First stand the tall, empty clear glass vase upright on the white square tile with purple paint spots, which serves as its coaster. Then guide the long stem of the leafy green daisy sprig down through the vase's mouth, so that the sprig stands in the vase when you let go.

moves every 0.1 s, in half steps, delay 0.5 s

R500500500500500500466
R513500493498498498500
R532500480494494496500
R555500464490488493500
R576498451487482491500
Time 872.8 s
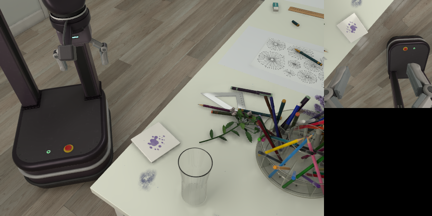C547 R453600377500600500401500484070e439551396

R588498444485480489500
R592496443483480489500
R592494445483480489500
R592492445483482489500
R590492444483482489500
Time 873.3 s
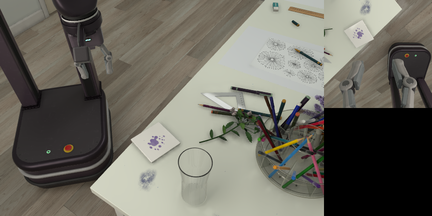C547 R462600371504600495403503478036e444551394

R590490448483482491500
R575492459485486491500
R550494472490490493500
R525494484494494498500
hold
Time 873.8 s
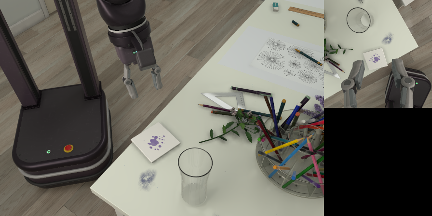C547 R487599356516597482409508460036e462551385

hold
hold
hold
hold
R500502500
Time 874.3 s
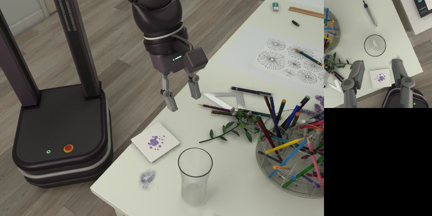C547 R502597348523594474414508450036e474551379

R500508500
R500516500e498518500
R500528500e498528500
R500540500e500538498
R500550500e500544498
R500558500e502544494
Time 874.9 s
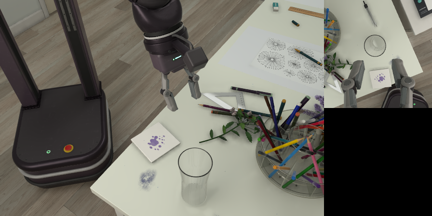C547 R502597348523594474414508450036e474551379

R500556500e502544496
R500556498498500498500e500544498
R500554500e500544498
R500556500e500544498
R500556500e500544500
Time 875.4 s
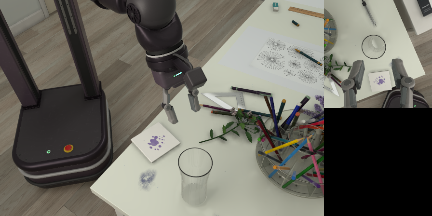C547 R502607348523594475414507450036e474560379

R500554500e500544500
R500556500e500544500
R500554500e500544500
R500556500e500544498
R500554500e500544500
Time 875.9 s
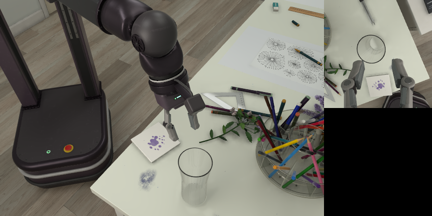C547 R502620348523594475414508450036e475572378

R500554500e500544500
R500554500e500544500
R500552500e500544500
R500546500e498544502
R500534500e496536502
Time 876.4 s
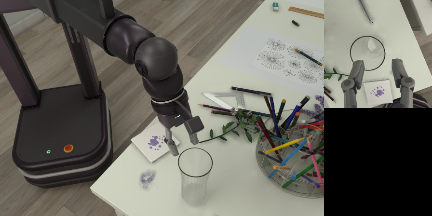C547 R502632348523594475414508450036e475585378

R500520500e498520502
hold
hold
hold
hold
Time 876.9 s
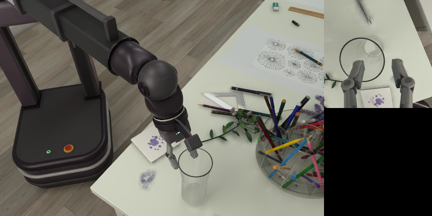C547 R502644348523594474414508450036e474597379

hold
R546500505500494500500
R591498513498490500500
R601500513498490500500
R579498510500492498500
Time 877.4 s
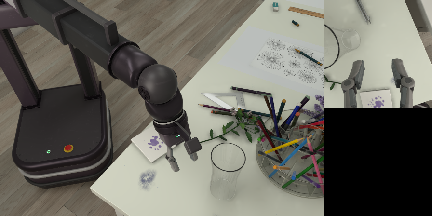C547 R502646348524594474414508450036e474600379

R544498505
R516500503500498500500
hold
hold
R504500498
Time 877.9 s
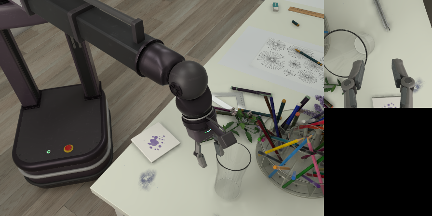C547 R519646350525593475417507444036e487600380

R508500499
hold
hold
hold
R500504500
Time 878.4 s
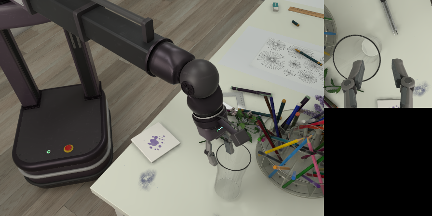C547 R522646351526593475418508443036e493600380

R500516500e498518500
R500534500e500532500
R500548500e500544498
R500552500e502546498
R500548500e500544500
R500538500e498538502
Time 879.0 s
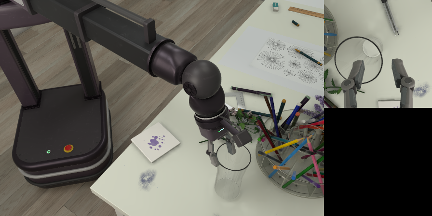C547 R523646351526593475418508443036e493600380

R500520500e498520502
hold
hold
R500498500500500500464
hold
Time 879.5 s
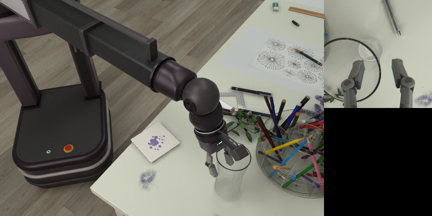C547 R523658351526593476418508443036e494611380

hold
hold
hold
hold
hold
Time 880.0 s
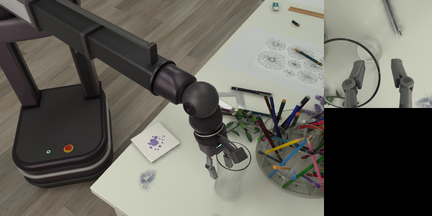C547 R523659351526593475418508443031e493614380

hold
R500496500
R500486500e500486500
R500472500e500472500
R500464500e498466500
R500468500e498472500
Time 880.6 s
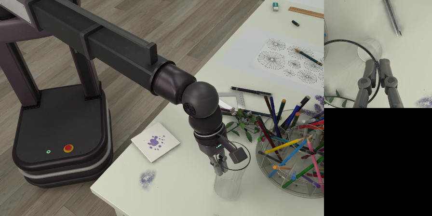C547 R523659351526593476418508443004e493614380

Re498488500
hold
hold
hold
R498498504
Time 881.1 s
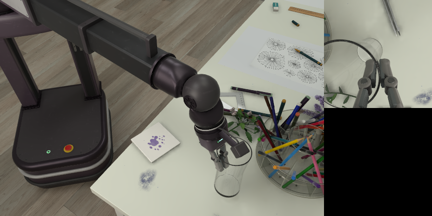C547 R523654351526593475418508443004e494609380

R485498513
R470498526
R453498541
R440498552
R434500557
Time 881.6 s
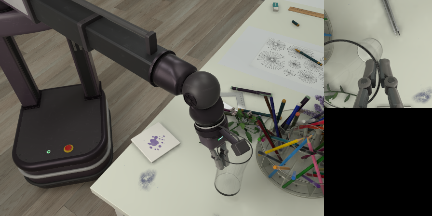C547 R523653351526593475418508443004e494607380

R434500557
R436500555
R434500555
R434500557
R434500557
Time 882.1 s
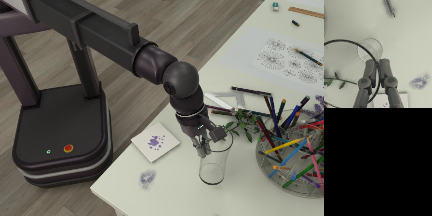C547 R512653360526593475418508443004e484607388

R434500557
R436500555
R436500555
R440500552
R455500539
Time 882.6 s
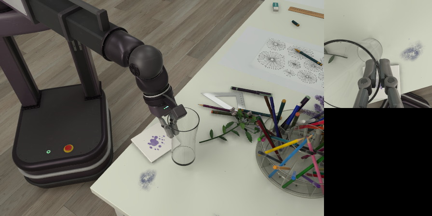C547 R494653376526593475418508443004e466607403

R470500524
R487500511
hold
hold
hold
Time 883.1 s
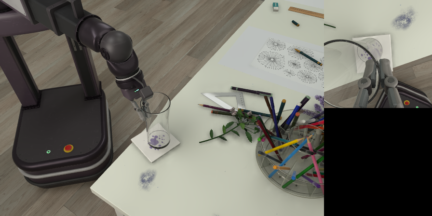C547 R477653390526593475418508443004e449607418

R498500500
R498508500500500498500e496510500
R500522500e498524500
R500528500e500530500
R500520500e500522500
Re500508500
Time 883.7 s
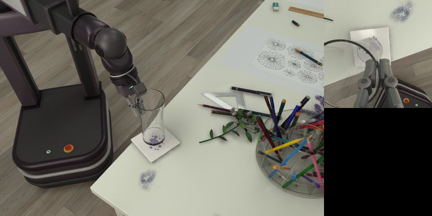C547 R474653392526593475418508443004e445607422

hold
hold
R500500500
hold
R500502500500500500530
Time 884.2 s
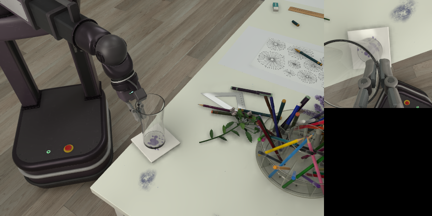C547 R474658392526593475418508443004e444612422

hold
hold
hold
hold
hold
hold
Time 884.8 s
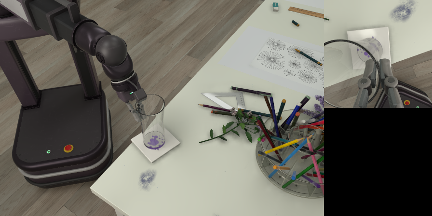C547 R474658392526593475418508443007e445612422

hold
R500496500
R500484500e500484500
R500466500e500468500
R500452500e500458500
R500448500e498454502
R500452500e500456500
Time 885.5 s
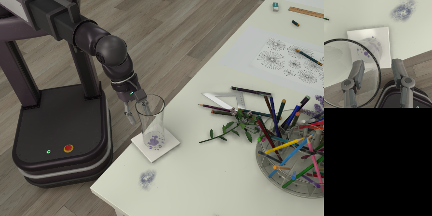C547 R474658392526593475418508443036e444612422

R500462500e502462498
R500480500e502480498
hold
hold
hold
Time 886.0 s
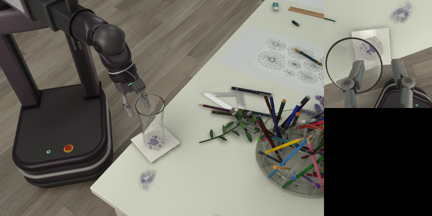C547 R474649392527593475418508443036e444604422

hold
R523500508502500500496
R551500516502500498500
R580500526504500498500
R600500533506502498500
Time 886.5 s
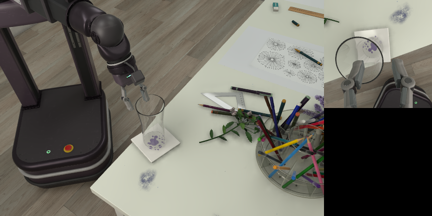C547 R474644392526593475418508443036e444598422

R608500536506502496500
R610502538506502496500
R608502538506502496500
R608500536506504498500
R606500534506504498500
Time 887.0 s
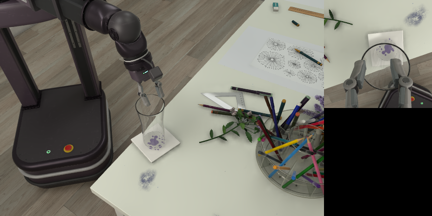C547 R487644397527594477418510444032e453598423

R606500534506504496500
R604500536506506496500
R598500533506506498500
R572500523504504498500
R545500513
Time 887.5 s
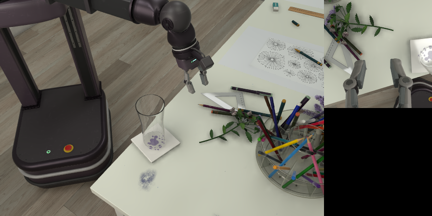C547 R517644407528594482416514447032e480598429

R520500507
R506500502502500500500
hold
hold
R500500500
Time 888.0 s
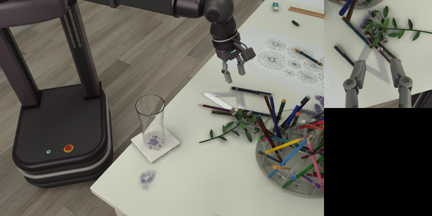C547 R541645415529595485414518452032e505598434

R500508500e500508502
R500520500e500522502
R500536500e500534500
R500548500e502542500
R500558500e504546498
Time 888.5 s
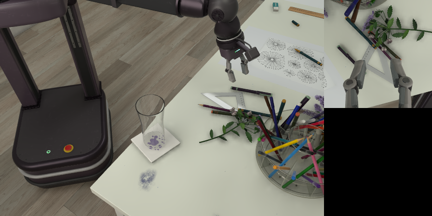C547 R542645416529595485414518452032e507598434

R500556500e504544498
R500556500e502544500
R500554500e500544500
R500554500e500544500
R500556500e500544500
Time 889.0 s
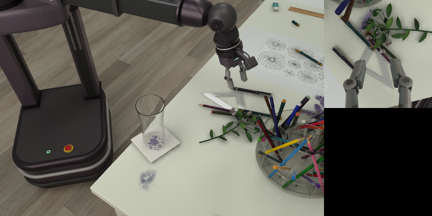C547 R542653416528595486414518452032e507605434

R500554500e500544500
R500544500e496544502
R500530500e496532504
hold
hold
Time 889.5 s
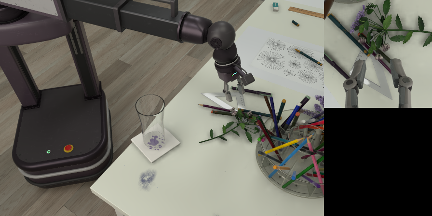C547 R542665416528595486414518452032e508618434

hold
R500508500e500508500
R500522500e500522500
R500534500e500534500
R500536500e500536500
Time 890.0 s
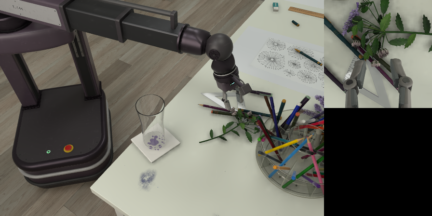C547 R542673416529595485414519452032e507627434

R500524500e500524500
hold
hold
hold
hold
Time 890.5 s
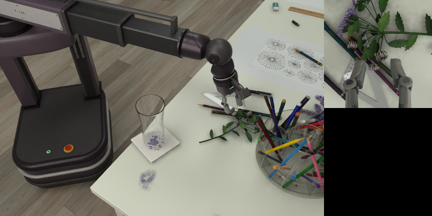C547 R542678416529595485414518452032e507631434

R500500498500500500468
hold
R500500500
hold
hold
hold
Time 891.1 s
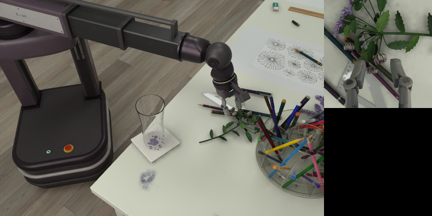C547 R542680416529595485414519452032e507634434

hold
hold
R500496500
R500484500e498484500
R500466500e498468500
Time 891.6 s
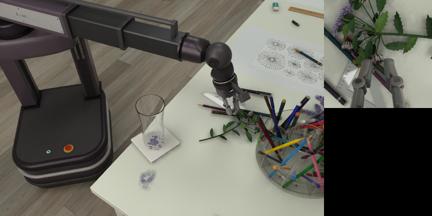C547 R542680416529595485414518452015e507634434

R500452500e498458502
R500446500e496454502
R500446500e496456502
R500452500e498456500
R500464500e502464500
hold
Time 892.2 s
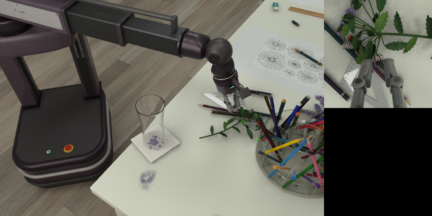C547 R542675416529595485414519452015e507630434

hold
hold
hold
R493498516511496491500
R483494535523490482500
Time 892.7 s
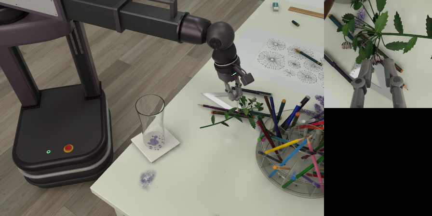C547 R542664416529595485414519452015e507618434

R472482550534484468500
R466468556541482459500
R460454553542482453500
R457440543538486451500
R454430531534492450500
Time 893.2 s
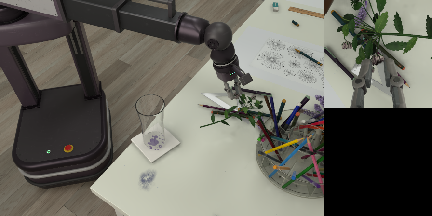C547 R542664418533594491416525451015e506618434

R451424516532496450500
R446422504528500450500
R438420493524502450500
R431418483520508451500
R428420473519512453500
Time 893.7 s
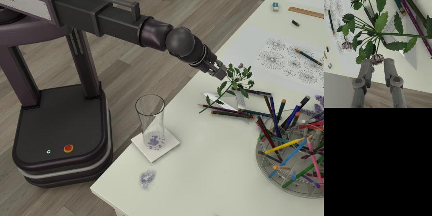C547 R531653431565571528442569457015e482618432

R422424464517514457500
R417428456513516459500
R411434451511518463500
R408440447509520465500
R406446445506522468500
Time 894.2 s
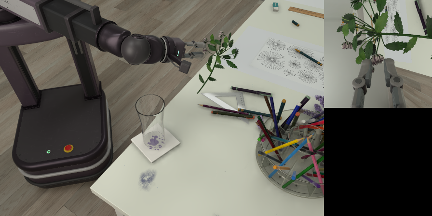C547 R515632430588529537478595477015e456618428

R402454443506524472500
R400464443506524478500
R406472445503522484500
R429482459501516488500
R454492473500510494500
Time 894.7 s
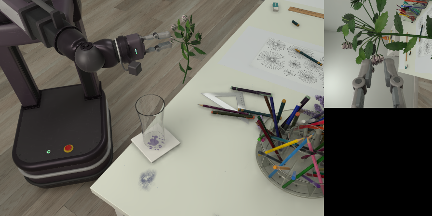C547 R492615418597494523509599488015e431618425

R479498486
hold
hold
hold
hold
